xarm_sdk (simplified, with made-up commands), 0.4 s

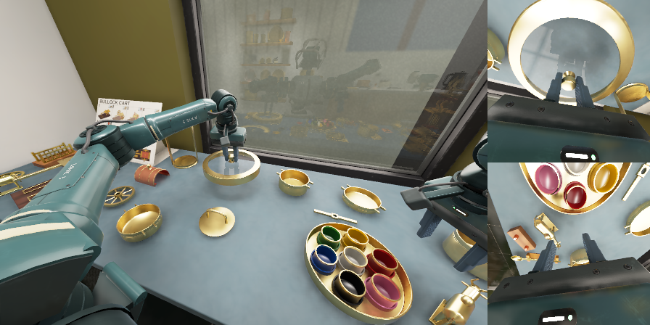R 438 -191 132, 13 -16 -98, 81 58 1, 52. L 550 339 121, 21 6 -98, -26 96 0, 25. Base. Camera 108 44 416, 75 41 -51, 48 -88 0
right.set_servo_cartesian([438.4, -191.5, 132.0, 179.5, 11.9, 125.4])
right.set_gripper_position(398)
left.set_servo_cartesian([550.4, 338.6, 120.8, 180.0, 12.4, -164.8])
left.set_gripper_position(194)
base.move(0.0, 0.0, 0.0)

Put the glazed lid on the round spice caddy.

right.set_servo_cartesian([443.2, -290.7, 126.0, 179.7, 12.0, 125.6])
left.set_servo_cartesian([519.1, 243.7, 131.7, 179.5, 12.0, -169.5])
left.set_gripper_position(1)
base.move(-0.1, 0.1, 0.0)
